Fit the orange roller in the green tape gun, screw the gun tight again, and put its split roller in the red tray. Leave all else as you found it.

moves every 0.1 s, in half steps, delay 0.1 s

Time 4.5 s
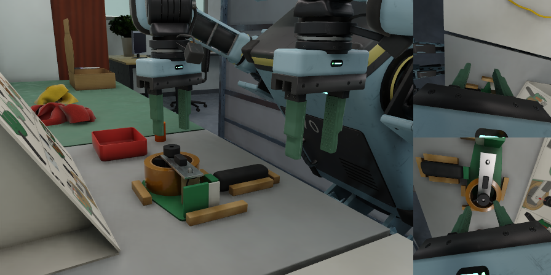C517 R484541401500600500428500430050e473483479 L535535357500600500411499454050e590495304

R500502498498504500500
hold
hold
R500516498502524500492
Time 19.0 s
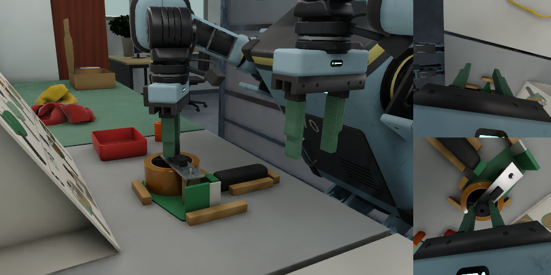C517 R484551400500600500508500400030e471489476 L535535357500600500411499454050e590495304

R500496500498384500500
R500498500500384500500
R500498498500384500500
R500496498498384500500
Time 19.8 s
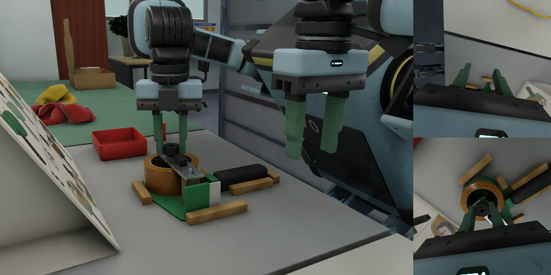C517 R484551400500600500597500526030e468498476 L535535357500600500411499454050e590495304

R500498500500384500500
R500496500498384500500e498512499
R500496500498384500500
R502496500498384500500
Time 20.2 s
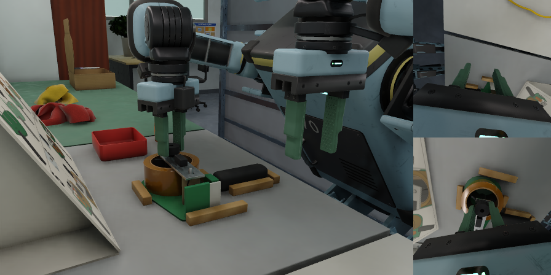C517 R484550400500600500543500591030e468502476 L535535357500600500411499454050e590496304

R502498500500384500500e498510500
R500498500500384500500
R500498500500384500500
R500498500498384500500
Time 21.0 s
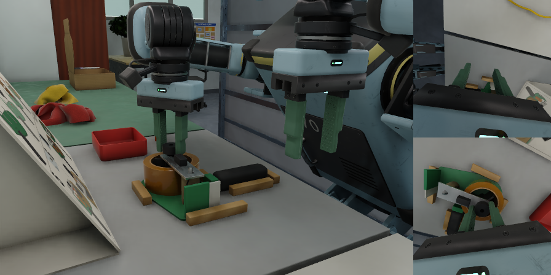C517 R484550400500600500403500525030e467507475 L535535357500600500411499454050e590495304

R500496500500458500500
R500496500498488500500
hold
hold
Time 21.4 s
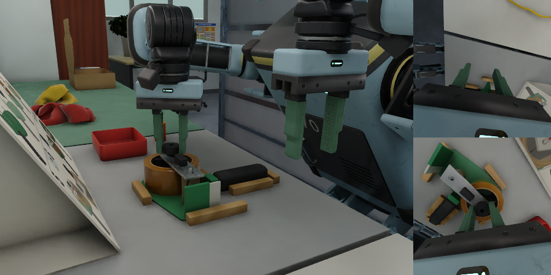C517 R484550400500600500400500506030e467508475 L535535357500600500411499454050e590495304

hold
R500498500500502500510
R500498500500500500508
hold
R500500500
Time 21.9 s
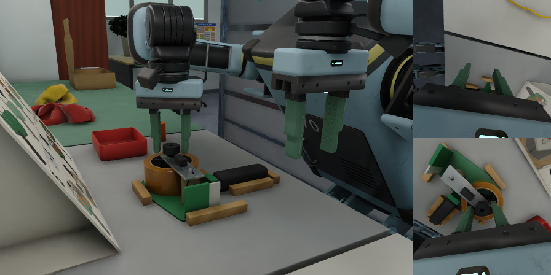C517 R484550400499600500400499506040e467507475 L535535357500600500411499454050e590495304

R500494500500520498500
R500486500500554498500
R500484500500582500500
R500492500500600500500e502482501
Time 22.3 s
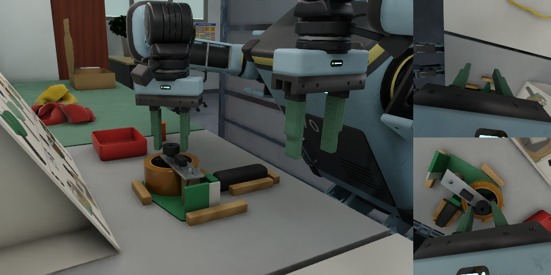C517 R484548400500600500406500533038e467506475 L535535357500600500411499454050e590495304

R500498500500610500500e502482501
R500500500500614500500
R500502500500614498500
R500500500500614498500e503484503
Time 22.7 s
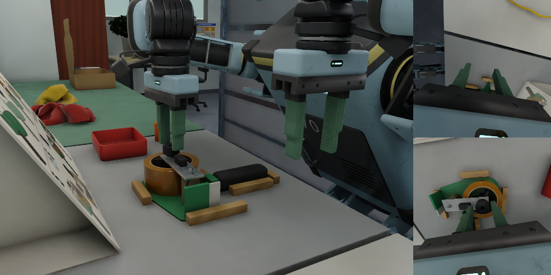C517 R484548400499600500460500592038e468503475 L535535357500600500411499454050e590495304

R500500502500612498500
R500500500500612500500
R500500500500614500500
R502500500500612498500e505478503
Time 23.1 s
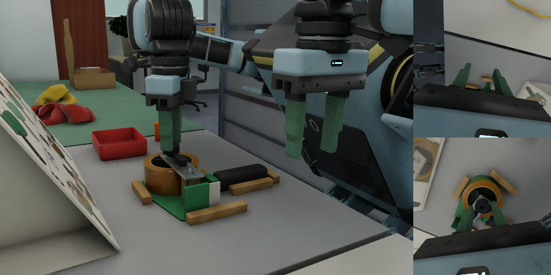C517 R484548400500600500544500590038e468499476 L535535357500600500411499454050e590495304

R500500500500612498500
R500500500500614500500
R500500500502612500500
R500500500500612498500
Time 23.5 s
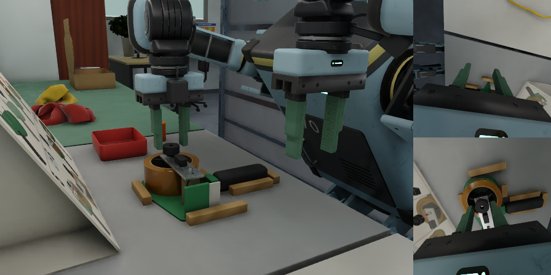C517 R484548400500600500596500526038e469495476 L535535357500600500411499454050e590495304

R500500500500614498500
R500500502500614500500e508474500
R500498500500612500500
R500500500502614500500
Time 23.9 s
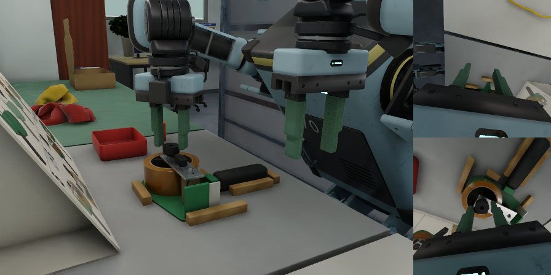C517 R484547400500600500583500445038e471491477 L535535357500600500411499454050e590495304

R500502500501614498500
R500500500500612500500e511474502
R500500500500612500500
R502498500500612500500
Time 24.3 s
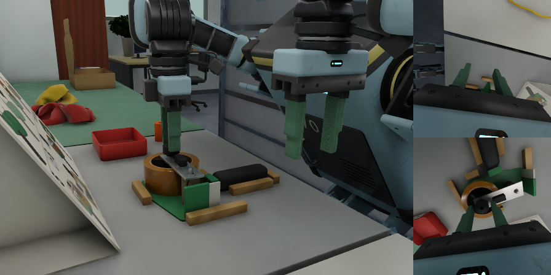C517 R484548400500600500513500401038e473486477 L535536357500600500411499454050e590496304

R500506500502600500500
R500518500502580500500e507486496
R500518500500552500462e504492499
R500508500e502494501
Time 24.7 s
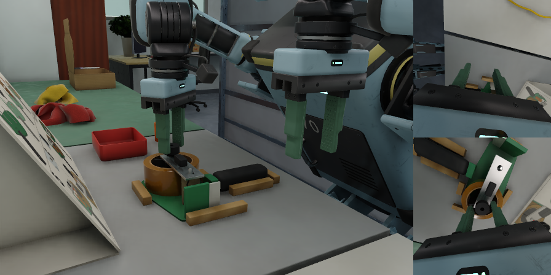C517 R484550400500600500447500415038e474482476 L535535357500600500411499454050e590495304

R500502500500504500500
hold
R500502500500474500500
R500500500500426500500
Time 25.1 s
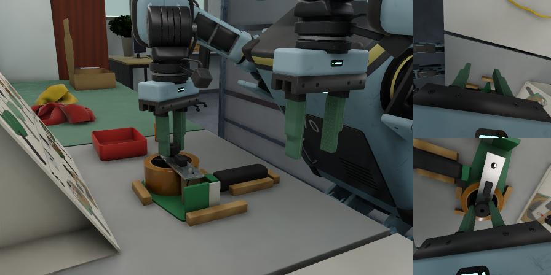C517 R484550400500600500445500416031e474483476 L535535357500600500411499454050e590495304

R500500500500394500500
R500498500498386500500
R500498500498384500500e490522502
R500498500500382500500
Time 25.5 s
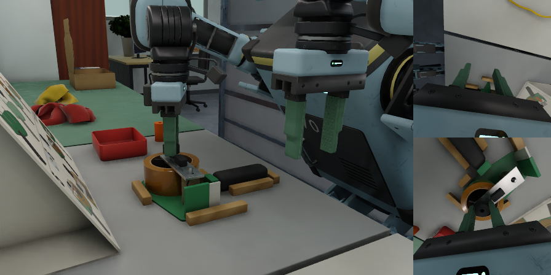C517 R484550400500600500519500402031e472488476 L535535357500600500411499454050e590495304

R500498498498384500500
R500498498498386500500
R500498500498384500500e494518499
R500498498498384500500
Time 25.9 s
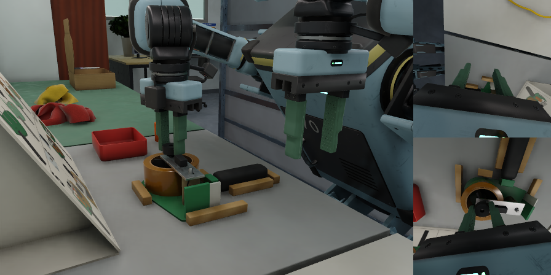C517 R484550400500600501588500452031e470493476 L535535357500600500411499454050e590495304

R500498498498384500500
R500498498498384500500
R501498498498384500500e496516499
R501498498498384500500
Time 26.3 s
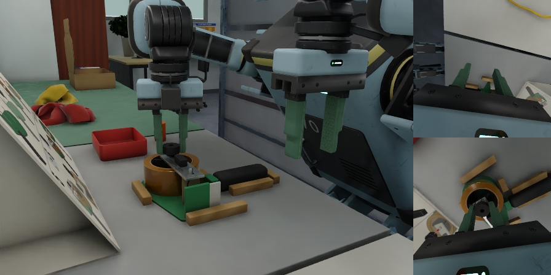C517 R484550400500600501597500526031e469497476 L535535357500600500411499454050e590495304

R502498500498386500500
R502498500498386500500
R501498498500384500500e498510500
R501498498500384500500
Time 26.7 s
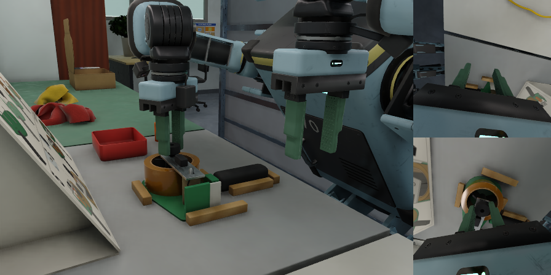C517 R484550400500600501532500595031e468501475 L535535357500600500411499454050e590495304

R500498498498384500500
R500498500498384500500
R500498500498384500500e498510500
R500498500498384500500
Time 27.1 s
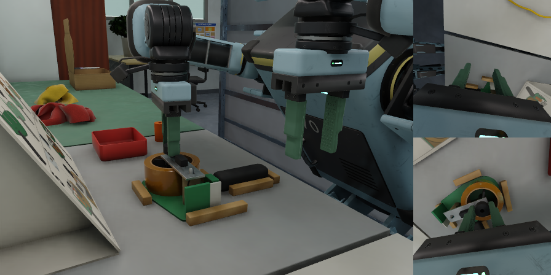C517 R484550400500600500448500585031e467504475 L535535357500600500411499454050e590495304

R500498500498384500500
R500498500500384500500
R500498500500410500500
R500498500498458500500
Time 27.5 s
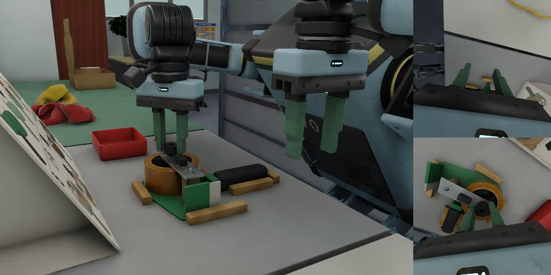C517 R484550400500600501401500517031e467507475 L535535357500600500411499454050e590495304

R500498500498490500500
hold
hold
R500498500500500500510
R500498500500500500507
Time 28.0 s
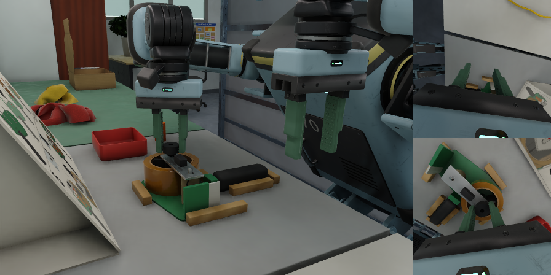C517 R484550400500600500400500507031e467507475 L535535357500600500411499454050e590495304

hold
hold
R500496500500518500500e501486504
R500486500500552500500
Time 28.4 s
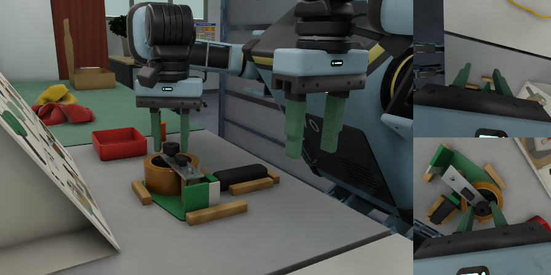C517 R484550400500600500400500508038e467506475 L535535357500600500411499454050e590495304

R500482500500584500500
R502490500500602498500
R500500500500608498500
R500502500500612500500
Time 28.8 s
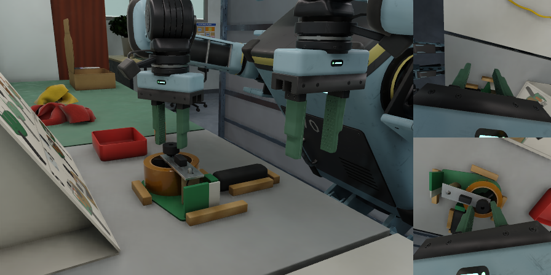C517 R484547400500600500426500567038e468503475 L535535357500600500411499454050e590495304

R500500500500614500500e503484503
R502500500500612498500
R500500500500614498500
R500500500500614498500e504480501
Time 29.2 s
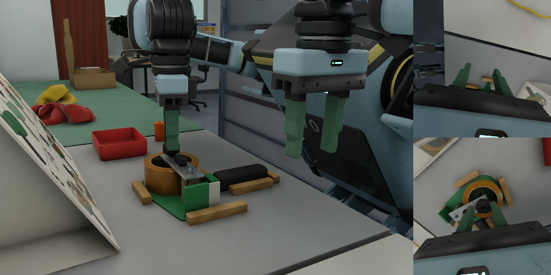C517 R484547400500600500502500600038e468500475 L535535357500600500411499454050e590495304

R500500500500614500500
R500500502500612500500
R500500502500614498500
R500500500500612498500
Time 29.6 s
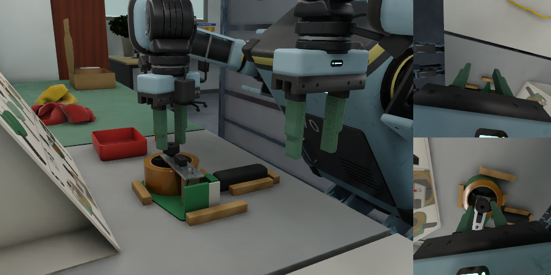C517 R484547400500600500577500564038e469496476 L535535357500600500411499454050e590495304

R500500500502614500500e508474500
R500500500502614500500
R500500500500614500500
R500500500500614500500
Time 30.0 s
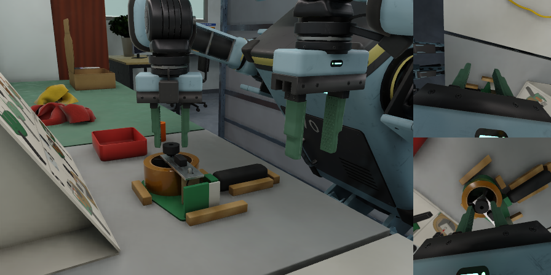C517 R484547400500600501599500484038e470492476 L535535357500600500411499454050e590495304

R500498500500612500500
R500500500500612500500e509474504
R500500500500614500500
R500500500500614498500
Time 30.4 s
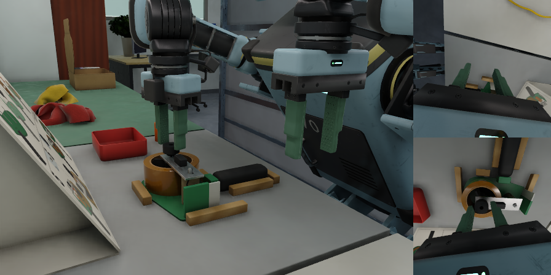C517 R484547400500600500553500415038e472486477 L535535357500600500411499454050e590495304

R500500500500614498500
R500500500502614500500e514472499
R500506500502600500500
R500516500500580500500
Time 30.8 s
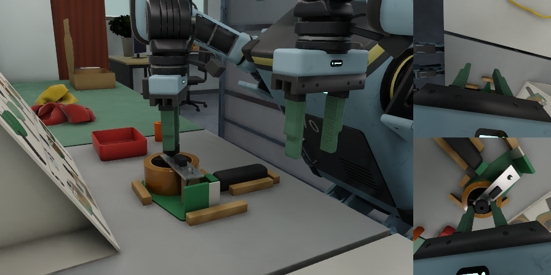C517 R484547400500600500472500404038e475481476 L535535357500600500411499454050e590495304

R500520502500550500462
R500510500500522500500
hold
hold
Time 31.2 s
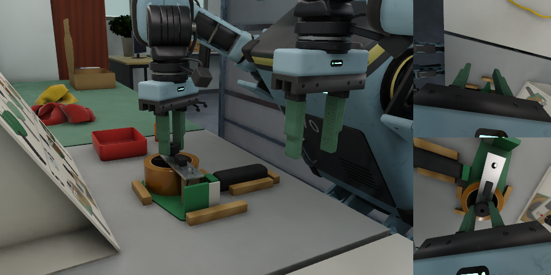C517 R484550400500600500443500418029e475481476 L535535357500600500411499454050e590495304

R500500500500472500500
R500500500500426500500e492514502
R500498500500394500500
R500498498498384500500
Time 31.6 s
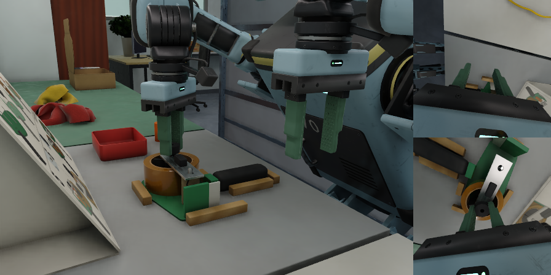C517 R484550400500600500477500403029e473484476 L535535357500600500411499454050e590495304

R500498498498384500500
R500498500498380500500e490524500
R500498500498382500500
R500498500498384500500
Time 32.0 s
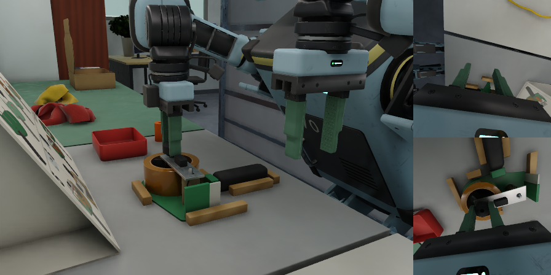C517 R484550400500600500560500420029e471490476 L535535357500600500411499454050e590495304

R500498500498382500500
R500498500498382500500e494518499
R500498498498382500500
R501498498498382500500
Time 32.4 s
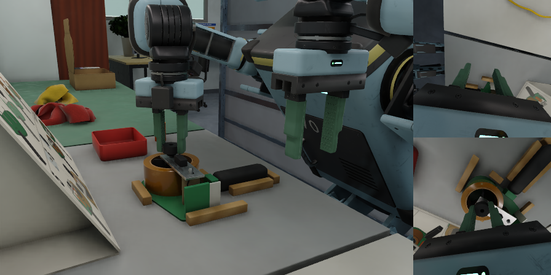C517 R484550400500600501600500496029e469495476 L535535357500600500411499454050e590495304

R501498498498382500500e495516503
R502498500498382500500
R502498500498382500500
R501498498498382499500
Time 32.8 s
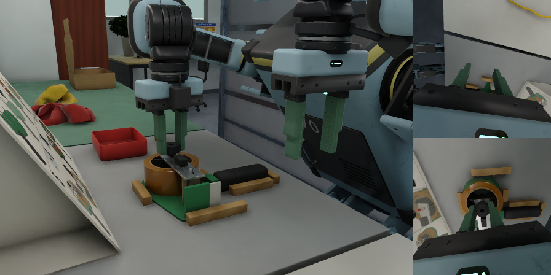C517 R484550400499600501574500567029e469497476 L535535357500600500411499454050e590496304

R500498498498384499500e496514501
R500498498498382500500
R502498500500382500500
R502498500500382500500
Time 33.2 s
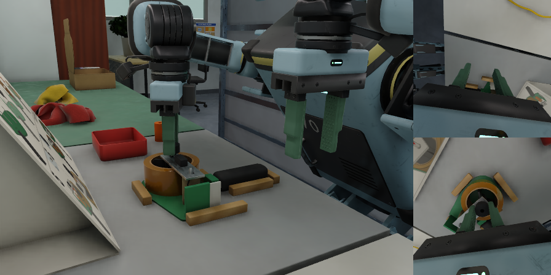C517 R484550400499600500484500599029e468502475 L535535357500600500411499454050e590495304

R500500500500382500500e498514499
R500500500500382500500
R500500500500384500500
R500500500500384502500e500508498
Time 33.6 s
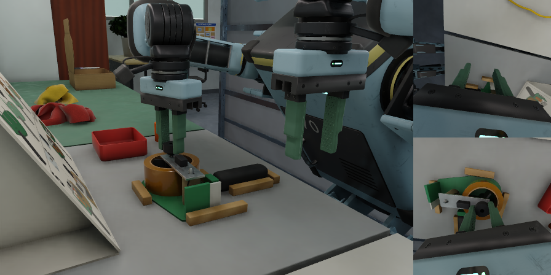C517 R484550400500600500413500549029e467506475 L535535357500600500411499454050e590495304

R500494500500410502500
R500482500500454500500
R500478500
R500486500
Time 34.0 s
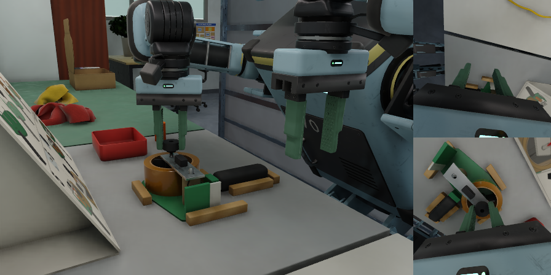C517 R484547400500600500400500499029e467505475 L535535357500600500411499454050e590495304

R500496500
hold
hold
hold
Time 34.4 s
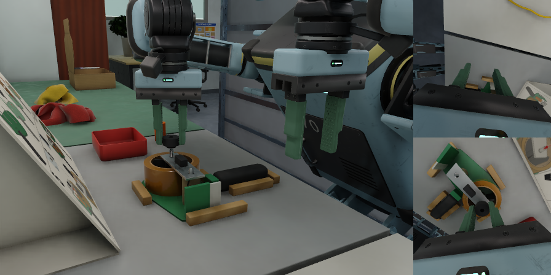C517 R484546400500600500400500499029e467504475 L535535357500600500411499454050e590495304

R491484504500518500500
R476470512500538500500
R454478523500560500500
R434494532500580500500
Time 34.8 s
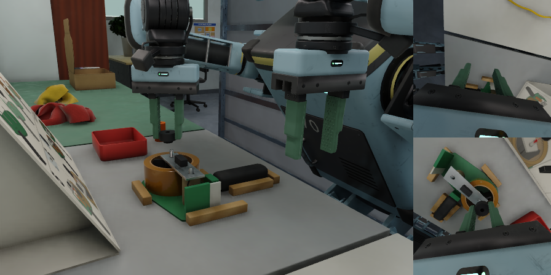C517 R481542402500600500402500519029e467502478 L535535357500600500411499454050e590495304

R420500537500594500500e492490545
R416506538500600500500e492494545
R428528533500592500500e491510539
R444558525500582500500e491526531
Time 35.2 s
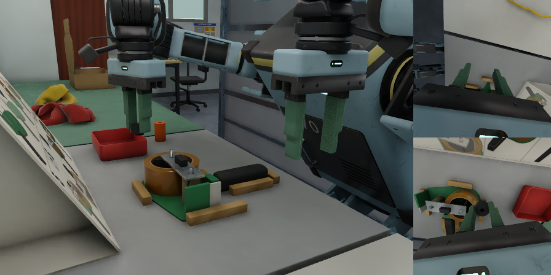C517 R464543410500600500438500578029e465502487 L535535357499600500411499454050e590495304

R471586515500562500500e490540521
R491596504500542500500e493544512
R500580500500522500500
R500556500500510500500
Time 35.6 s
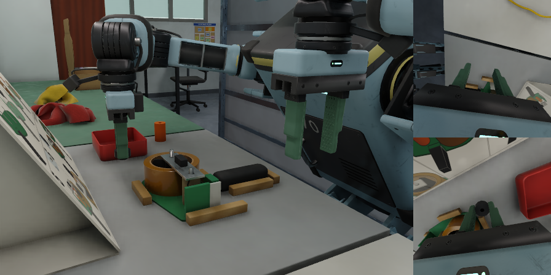C517 R458561413500600500475500597029e463511490 L535535357500600500411499454050e590495304

R500528500
hold
hold
hold
